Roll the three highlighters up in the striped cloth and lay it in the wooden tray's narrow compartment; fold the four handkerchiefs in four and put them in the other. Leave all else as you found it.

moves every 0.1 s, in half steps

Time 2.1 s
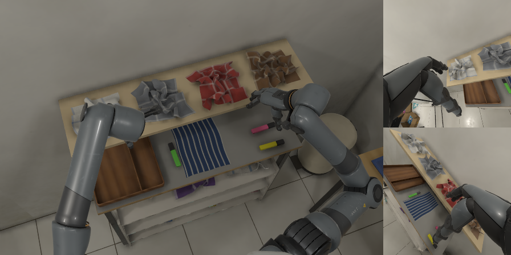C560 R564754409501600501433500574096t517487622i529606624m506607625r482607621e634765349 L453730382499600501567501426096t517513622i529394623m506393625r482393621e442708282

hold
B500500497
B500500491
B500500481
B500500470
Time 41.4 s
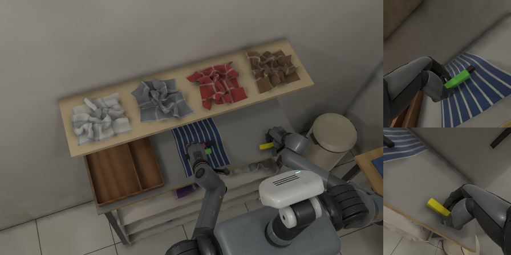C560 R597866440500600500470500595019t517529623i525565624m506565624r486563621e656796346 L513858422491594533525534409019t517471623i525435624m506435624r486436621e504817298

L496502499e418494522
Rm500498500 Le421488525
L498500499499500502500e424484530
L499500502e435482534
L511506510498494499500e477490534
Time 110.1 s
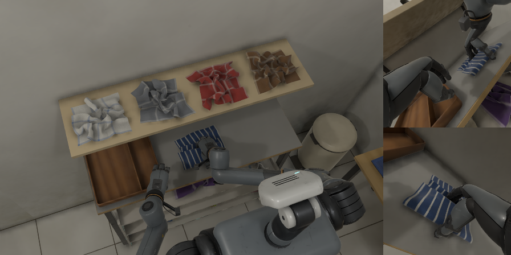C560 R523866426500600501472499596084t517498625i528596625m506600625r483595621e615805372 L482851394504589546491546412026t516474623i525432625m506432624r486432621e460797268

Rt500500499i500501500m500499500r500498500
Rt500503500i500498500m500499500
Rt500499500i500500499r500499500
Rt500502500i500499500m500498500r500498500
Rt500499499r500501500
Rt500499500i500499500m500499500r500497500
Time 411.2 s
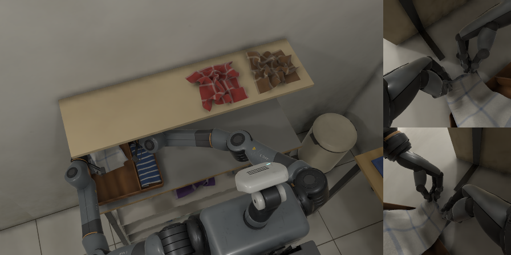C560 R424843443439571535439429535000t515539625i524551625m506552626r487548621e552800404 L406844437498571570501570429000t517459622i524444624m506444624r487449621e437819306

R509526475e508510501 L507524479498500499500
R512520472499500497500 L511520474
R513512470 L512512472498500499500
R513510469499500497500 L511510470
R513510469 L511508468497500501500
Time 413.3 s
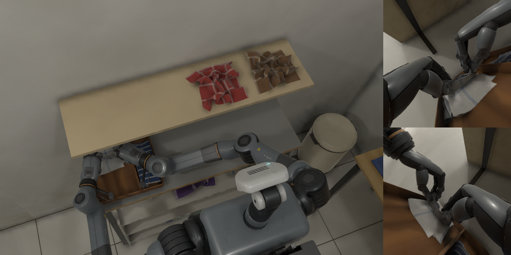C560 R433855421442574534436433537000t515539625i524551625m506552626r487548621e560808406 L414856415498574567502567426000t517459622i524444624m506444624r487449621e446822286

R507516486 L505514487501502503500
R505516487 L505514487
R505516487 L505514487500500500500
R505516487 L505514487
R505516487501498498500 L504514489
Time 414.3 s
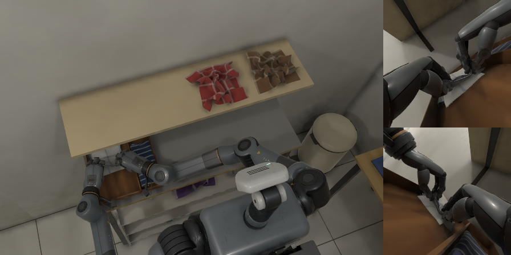C560 R435862416442575533435433536000t515539625i524551625m506552626r487548621e561812403 L416862410498574567501567426000t517459622i524444624m506444624r487449621e451825284

hold
Rt504524490 Lt500495498
R500498500t503519493i499489496m500493496r500501500 L500498500t500497499i500502499m500501500r500498500
R500496500499500502500t502506497i500500499m500501498r499507500 Lt500502500i500499500m500499500r500495500
Rt502503499i500502500m500500498r500504500 L499498497t499506501i500496500m500497500r499492500
R503498499t502497499i501507499m500506498r499508500 L501496498501500498500t499509501i501494500m500495500r499492500
Rt502501499i501507500m500502499r500502500 Lt499507501i500496500m500497500
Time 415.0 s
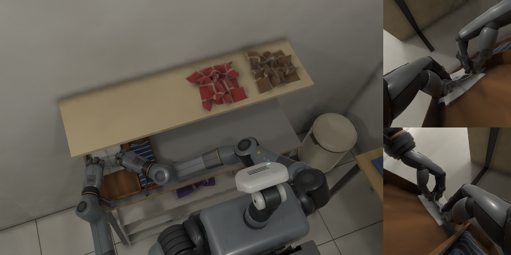C560 R435862416442574533435433536000t516538624i524553626m506554624r487553621e561812403 L416862410499574567501567426007t517464623i525441624m506441624r486441621e451824283

R501496498t502496499i501511498m500507500r499506500 L501498498t500506500i500495500m500495500r499494500
R501496498t501498500i500505499m500502501r500503500 L501496496t500503500m500497500r500497500
R501494496t500493500i501506500m500507501r499508500 L500494494t500505500i500495500m500494500r500495500
R505494493500502500500t499496500i500501501m500504500r500505500 L501494492t500503500m500497500r500497500
R507494492t499491500i501507501m500508500r499509500 L502494488t500505500i500495500m500495500r500495500
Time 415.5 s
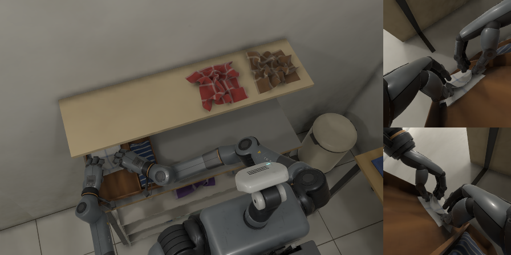C560 R435861415442574533435433537013t517533623i525562624m506562625r486562621e561812404 L416861408499574567502567426021t516472623i525435624m506434624r486434621e451823282

R510492489t500497500i500501500m500502500r500502500e507494509 L502492484t500503500i500497500m500497500r500497500
R514488484t500493500i501506500m500506500r499506500 L504488478t500505500i500496500m500496500r500496500
R516482478t500498500i500501500m500502500r500502500 L505482474t500503500
R520476479t500494500i501506500m500506500r499506500 L504476472t500503500i500497500m500497500r500497500
R524472481t500498500i500502500m500502500r500502500 L503472473
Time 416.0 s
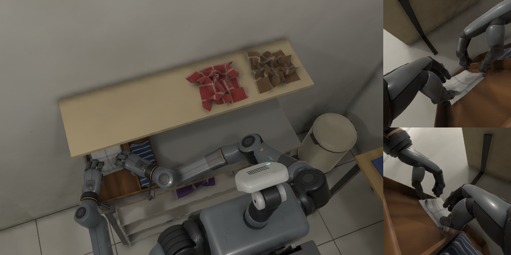C560 R439856410442574533436433537025t517526623i525568625m506568625r486568621e565811407 L417856402499574567502567426031t516477623i526430624m506430624r485430621e452820276

R528472487t500496500i500504500m500504500r500504500 L501472479
R531472490m500502500r500502500e526486524 L500472483t500502500i500499500m500499500r500499500
R532472494t500497500i500502500m500502500r500502500 L498470487
R533472497i500502500m500502500r500501500 L498472489m500499500r500499500
R535472497i500501500m500501500r500501500 L498472489500498500500
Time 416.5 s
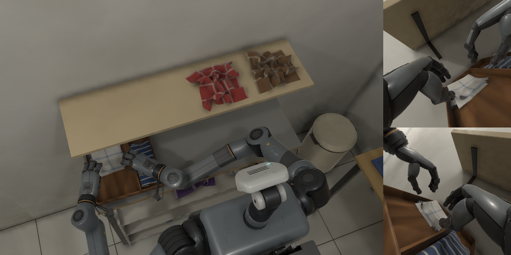C560 R448849407442574533436433537034t517522623i526572625m506572625r485572621e573808413 L417848398499574567501567426034t516479623i526428624m506428624r485428621e451814270

R534472499i500501500m500501500 L498474489i500499500
R532472499 L497470490500500500500
R532472499e528484518 L497472490
R526478499e522484516 L499478491
R520486498e518490510 L500486494
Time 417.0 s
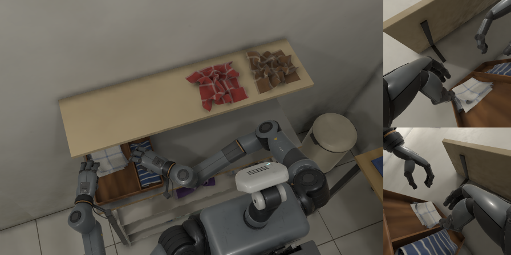C560 R456841407442574533436433537035t517521623i526573625m506573625r485573621e580805418 L416841395499574567502567426035t516479623i526427624m506427624r485427621e450809267

R511492500 L499492497
hold
L500500500
hold
B499500500
B492500500
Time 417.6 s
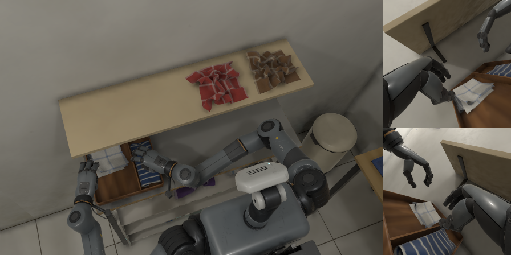C560 R458840407442574533436433537035t517521623i526573625m506573625r485573621e582804418 L416840395499574567502567426035t516479623i526427624m506427624r485427621e450808266

B478500500
B463500501
B452500501
B446500501
B444500501
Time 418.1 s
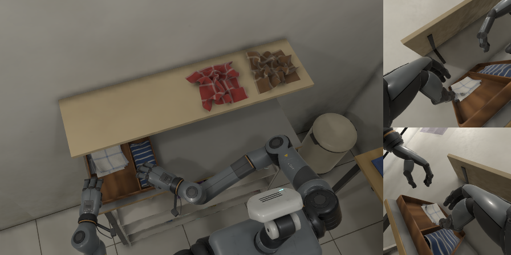C560 R465840387442574533436433537035t517521623i526573625m506573625r485573621e588804399 L423840375498574567502567426035t516479623i526427624m506427624r485427621e457808247

R499502502 B447500501
B454500500
B466500500
B481500500
hold
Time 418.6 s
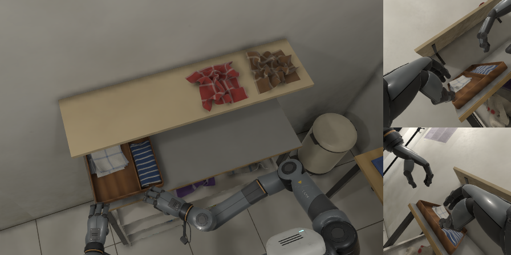C560 R472840365442574534436433536035t517521623i526573625m506573625r485573621e595804378 L430840353498574567502567426035t516479623i526427624m506427624r485427621e465808226

hold
hold
hold
hold
hold
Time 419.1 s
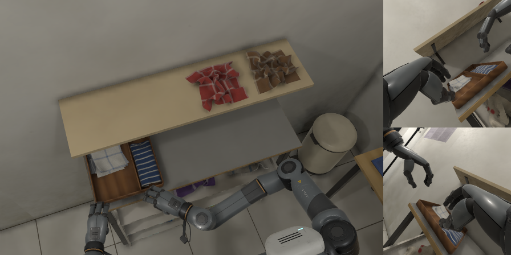C560 R472840366442574533436433537035t517521623i526573625m506573625r485573621e595804379 L430840354498574567502567426035t516479623i526427624m506427624r485427621e464808226

hold
hold
L498496499
L492490497501496498500
L482482496501492496500
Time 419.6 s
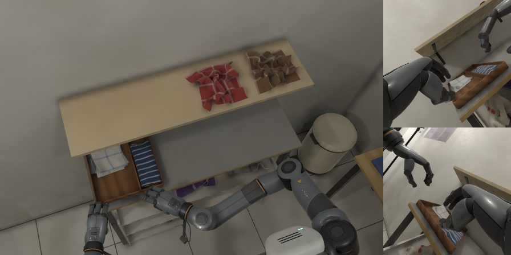C560 R472840367442574533435433537035t517521623i526573625m506573625r485573621e595804378 L429839354498574567503567426035t516479623i526427624m506427624r485427621e464808226

L473470497501488492500e489476494
L465462496501486490500e484464492
L463458495500484487500e484458492
L463454495499482485500e483454494
L469458497496482482500e485454495
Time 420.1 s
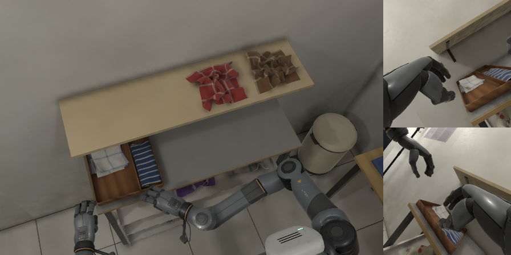C560 R471840367442574533435433537035t517521623i526573625m506573625r485573621e595804378 L420829353497574567521566428035t516479623i526427624m506427624r485427621e460798224

L477462500493482478500e481450500
L485468505489482477500e480446501
L497474509485484476500e481448506
L504472514484488479500e481452510
L510464519483494488500e482462515
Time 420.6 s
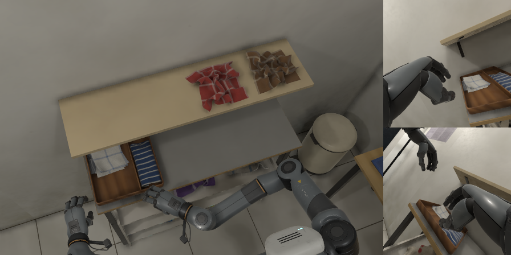C560 R471840367442574533436433537035t517521623i526573625m506573625r485573621e595804378 L418821355504581558544551426035t516479623i526427624m506427624r485427621e455784225

L509448522482498498500e480468520
L515432524481504506500e481478523
L522422521483514513500e483488524
L533418514483522517500e487496519
L547424506483526517500e487494519
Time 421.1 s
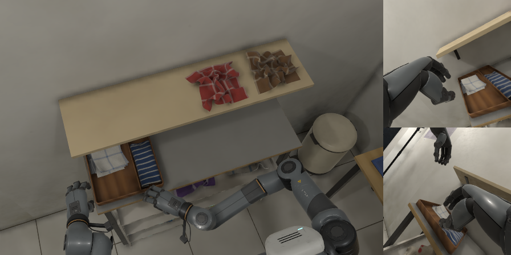C560 R472840367442574533435433537035t517521623i526573625m506573625r485573621e595804378 L423803360502590543534540415035t516479623i526427624m506427624r485427621e451779231

L551434499484528515500e490494516
L553446493486530514500e492496512
L548454491490528511500e493494508
L541468491490524509500
L530472494495518507500
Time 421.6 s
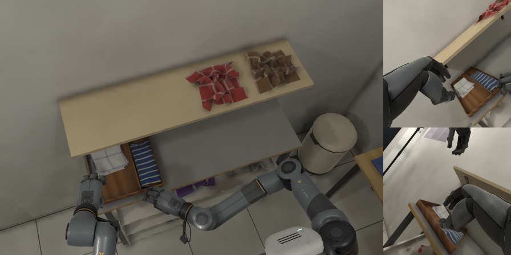C560 R472840367442574533435433537035t517521623i526573625m506573625r485573621e595805379 L435790358499595532507532405035t516479623i526427624m506427624r485427621e448778234

L517486495497510503500
L505494498
L500498500500500500500
hold
hold
hold
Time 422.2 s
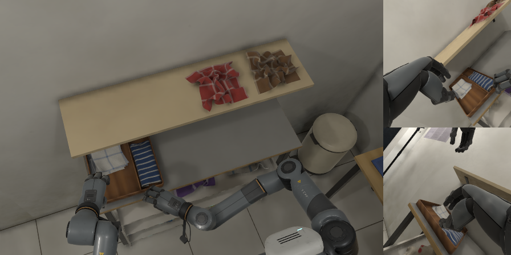C560 R472840367442574533435433537035t517521623i526573625m506573625r485573621e595805379 L438788357499595531502531405035t516479623i526427624m506427624r485427621e448777235

Le497520509
Le494544517
L502502501e494554523
Le495552521
Le495552526
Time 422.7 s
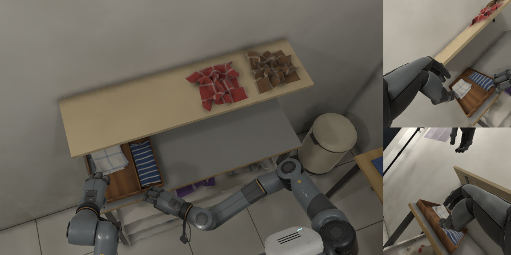C560 R471841366442574533435433537035t517521623i526573625m506573625r485573621e595805379 L437788357499595531503531405035t516479623i526427624m506427624r485427621e447788238

L502500501500502500500e497558533
Le499558538
L502500501e500550536
Le501528522
hold
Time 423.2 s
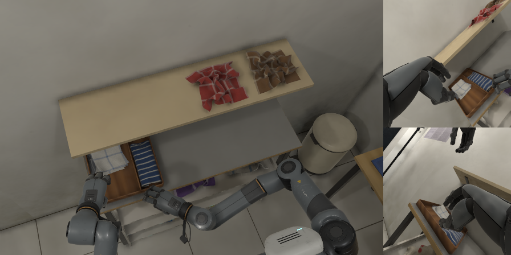C560 R471840367442574533435433537035t517521623i526573625m506573625r485573621e595805379 L438788357499595531502531405035t516479623i526427624m506427624r485427621e447801247

hold
L500500500
hold
R505498504t500499500i500501500m500501500r500501500 L499498502t501501500i500499500m500499500r500499500
R521492512500502500500 L501492504
R539484522499504497500t500498500i500502500m500502500r500502500 L501486509t500502500i500498500m500498500r500498500
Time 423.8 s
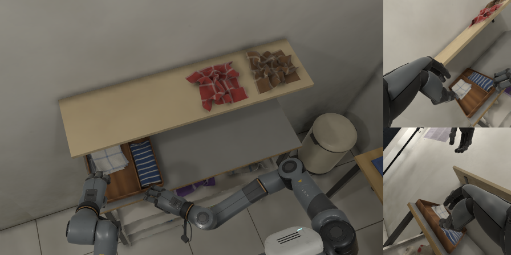C560 R473840368442574534436433537036t517521623i526573625m506574625r485573621e597805379 L437787357499595531502531405036t517480623i526426624m506427624r485427621e446801247

R558476533497504497500e554474521 L504480514498500499500
R569470539497506497500t500497500i500502500m500502500r500502500e566466523 L506478519t500502500i500498500m500498500r500498500
R572468543498506495500e570464519 L507478522
R570466542498506495500t500497500i500502500m500502500r500502500e572462513 L511476523t500503500i500498500m500498500r500498500
R571462540498508495500e571460508 L515478524499502502500
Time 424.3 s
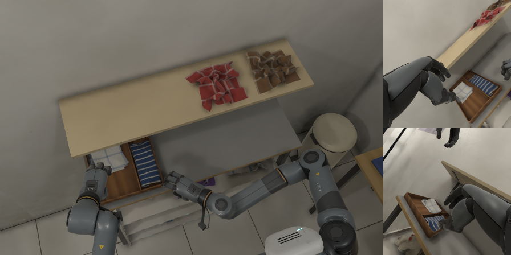C560 R491832378447577534435437542042t516518623i526576625m506576625r485576621e615796384 L439781363500595530502530405041t517482623i526424624m506424624r485424621e443794251

R569462539496508494500t500498500i500502500m500502500r500503500e573458505 L517480525t500503500i500498500m500497500r500497500
R568462541496506494500r500502500e570452500 L518482526m500498500
R566458541496508494500t500498500i500502500m500502500r500503500e572450496 L522482527500500500500t500502500i500498500m500497500r500497500
R567456539496508494500i500502500e567444490 L525484530
R567456539496508494500t500497500i500503500m500503500r500502500 L525484530498500499500t500503500i500497500m500498500r500498500
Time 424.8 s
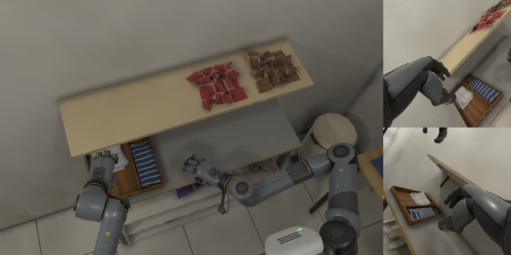C560 R511821388453581535435442549047t516515623i526578625m506579625r485579621e635783384 L445777370499596529501529404048t517485623i526422624m506421624r485421621e440784256

R564452540496508494500 L527486533
R563448537496508492500t501497500i500503500m500503500r500502500 L530490534500502500500t500503500i500497500m500498500r500498500
R560444534496508492500 L536490536e499440515
R555442530494508494500t500497500i500502500m500502500r500503500 L540490536t500502500i500498500m500498500r500497500e503430510
R550446526494506494500 L543492534m500498500e508426513
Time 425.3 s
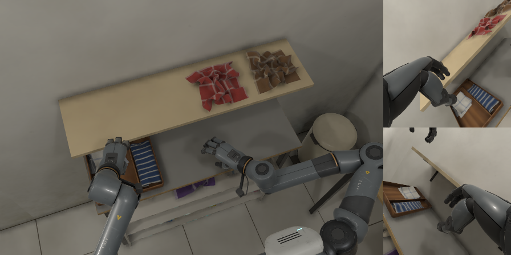C560 R528806398461585534436448556054t517512623i527582625m506582625r484582621e652767376 L454774380500596528500528404054t517488623i527418624m506418624r484418621e439768260

R544448524496506494500t500499500 L541494534500502500500e503450520
R538456520497506497500t500498500i500502500m500502500r500502500 L534494529t500502500i500498500m500498500r500498500
R528464516497504497500t500499500r500501500 L529496525
R522470514498504495500e514452473 L526500522
R522472514498504495500e508428467 L527498520500502500500
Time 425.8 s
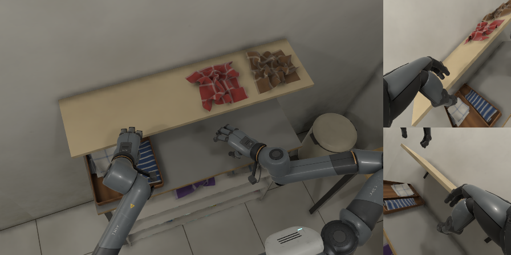C560 R538795403466588533436453561058t517510623i527584625m506584625r484584621e660755367 L463773388500596528499528404058t516490623i527416624m506416624r484416621e438765269

R530464517497504497500t500498500i500501500m500501500r500502500e509424457 L534496525t500502500i500499500m500498500r500499500
R539452522496506494500e517438451 L549496535500502500500
R545446529494508494500t500497500i500502500m500502500r500503500e521464454 L563496544498502499500t500503500i500498500m500498500r500498500
R547448534494508494500i500502500m500502500e522484461 L570498548i500498500
R547454536494508494500t500498500i500503500m500503500r500502500 L574498550499502502500i500497500m500498500r500497500
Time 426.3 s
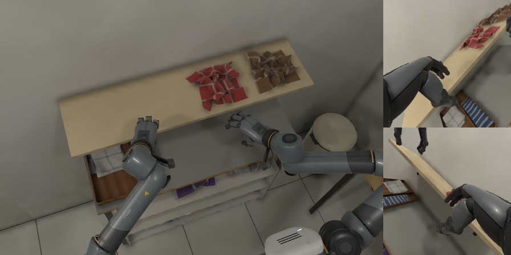C560 R548783409472591530438459567062t517507623i527586625m506586625r484587621e664742355 L477772397501596527498527404062t516493623i527414624m506414624r484414621e437771288

R542468536494508494500 L576498548
R535480540492506493500t500498500i500502500r500501500 L577500546500502500500t500502500m500498500
R530488547494506494500r500501500 L575504546
R527492554494506494500t500498500i500501500m500501500r500501500 L574508548500502500500i500499500m500498500r500499500
R521492561494506494500r500501500 L577510546m500499500
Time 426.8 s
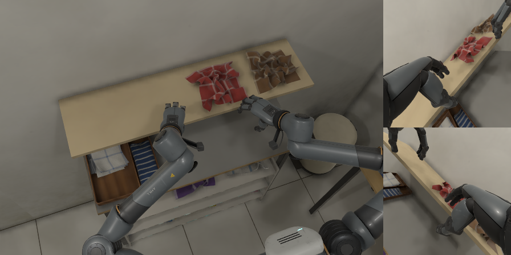C560 R558778421479594525440467573067t516505623i527588625m506588625r484588621e665740353 L497772411501596527496527404066t516495623i527412624m506412624r484412621e444774312

R515492565496506494500i500501500m500502500r500502500 L578512543499502502500t501501500i500498500m500499500r500498500e538496567
R509494571496504494500e489492513 L577516540e542494562
R502496571495504496500t500499500i500501500e463480525 L571516538500500500500t500501500m500499500e542498555
R496498558 L558514529t500501500
R494496540499502497500 L540510519
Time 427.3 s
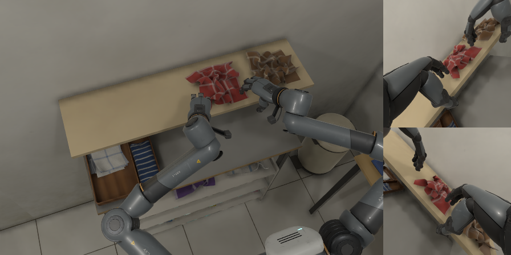C560 R560777440483596521442473577069t516504623i527589625m506590625r484590621e657736359 L517776421501597526496526403069t517496623i527410624m506410624r484410621e456773328

R496500518 L521506507
L506502500500500500500
hold
hold
R500502500 L497504501
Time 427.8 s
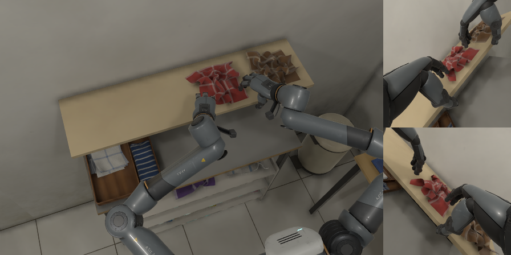C560 R560777442484597521442474577069t516504623i527589625m506590625r484590621e655736361 L520777422501597526496526403069t517496623i527410624m506410624r484410621e457773329

R499508502 L496510505r500501500
R497514501 L495516507
R496516501 L497518508501502498500t500499500i500501500m500501500
R497520503 L497520508
R497522503 L495520507
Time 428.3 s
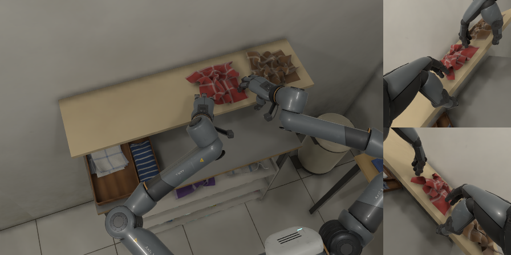C560 R559780442484597521442474577069t516504623i527589625m506590625r484590621e655736362 L519781424502597526495526404068t517496623i527411624m506411624r484411621e457776329

R497522501 L497520508
R500520500 L497518508
R500518500 L498516506
R500512500 L499512504
R500506500
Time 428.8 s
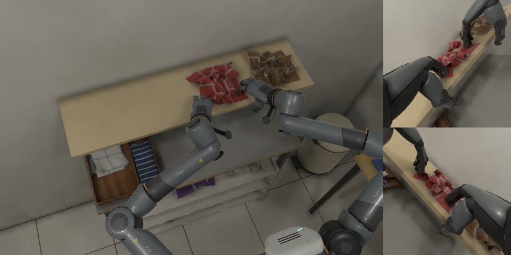C560 R559785443484597521442474577069t516504623i527589625m506590625r484590621e655738363 L518786426502597526495526404068t517496623i527411624m506411624r484411621e457778329

hold
hold
hold
R500502500 L500500500
L500502500
R500502500 L500504500
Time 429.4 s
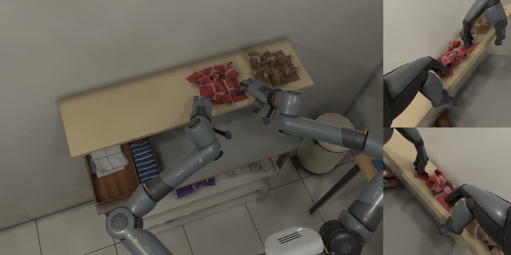C560 R559786443484597521442474577069t516504623i527589625m506590625r484590621e655738363 L518786426502597526495526404068t517496623i527411624m506411624r484411621e457778329

R500504500
L500502500
R499502497 L500502500
R499502497 L500504500
R500504500
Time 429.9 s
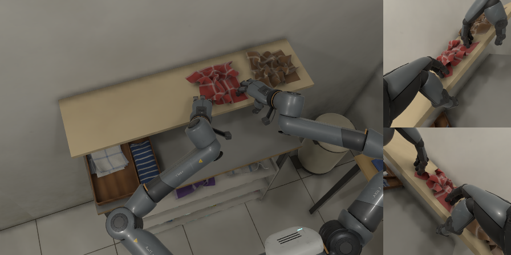C560 R559787443484596521442474577069t516504623i527589625m506590625r484590621e655738363 L518787426502597526495526404068t517496623i527411624m506411624r484411621e457779329

R501504498 L497502497
R501504496m500499500 L495502496
R503504492 L491502495
R503504491 L487504493
R503504491 L488502492
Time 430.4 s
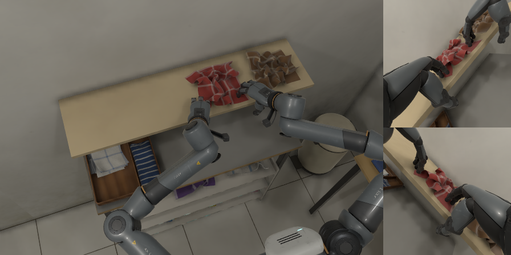C560 R559787441484596521442473577070t516504623i527590625m506592625r484590621e656739362 L516787425502596527495527404068t517496623i527411624m506410624r484411621e455779327

R503502491m500497500 L488502492
R505502491 L487502493
R503504491m500496500 L487504493m500501501
R503504491 L488502492
R504504489 L488502492m500502501
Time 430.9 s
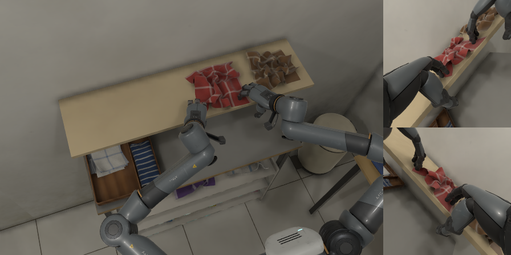C560 R560787438484596521442473577070t516504623i527590625m506591624r484590621e658739361 L513787422502596527495527404069t517495623i527411624m506409625r484411621e453780324

R503504491 L487502493m500503500
R503504491m500496500 L487504493m500503500
R503504491 L487504493m500503500
R503502491 L487502493m500503500
R503504491 L487502493
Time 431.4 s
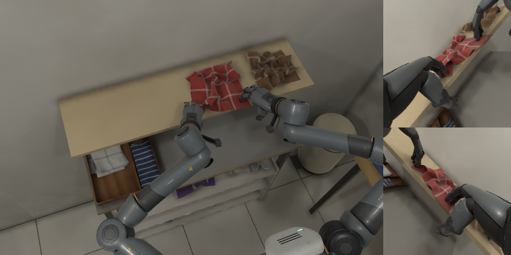C560 R561787436484596521442473577069t516504623i527590625m506589624r484590621e660740359 L510787420502596527495527404068t517495623i527411624m506411625r484411621e451780321

R503504491 L488504492m500503500
R503504491 L488502492
R503502491m500497501 L487502493
R503504492 L491504495
R502504494 L495504496
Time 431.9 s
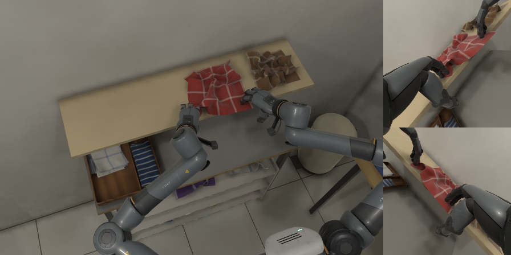C560 R562787433484596522442473577069t516504623i527590625m506590625r484590621e662741358 L508787418502596527495527404068t517495623i527411624m506411625r484411621e449780319

L496502499
Rm500497500
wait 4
Rm500498500 L497502501
L494502500498502499500
L492502499498506499500
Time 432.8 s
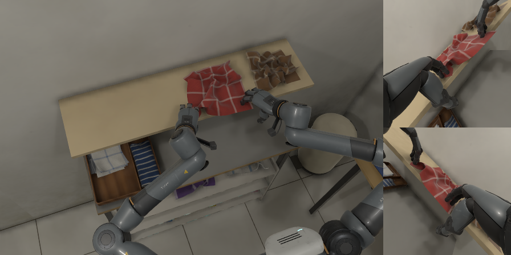C560 R562787433484596522442473577069t516504623i527590625m506590625r484590621e662741358 L507787418502596526493526404068t517495623i527411624m506411625r484411621e448780318

R500504500 L487502500498510499500m500502500
Rm500498499 L485502499500512500500
L486502497500512500500
L486502497500512500500m500501500
Rm500498500 L486502497498512499500
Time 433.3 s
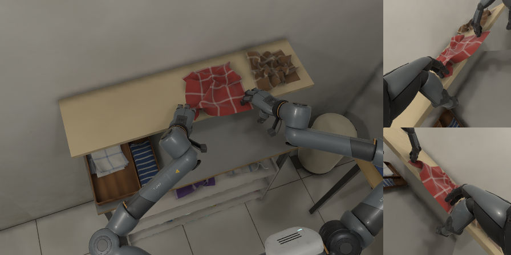C560 R562787433484596521442473577069t516504623i527590625m506590624r484590621e662741358 L503787417505596526482526405067t517495623i527411624m506412624r484411621e446780314

L488502498498510499500
Rm500498501 L488502498500510500500m500501500
L486502497500512500500
L485502499500512500500
L485502499500512500500m500501500
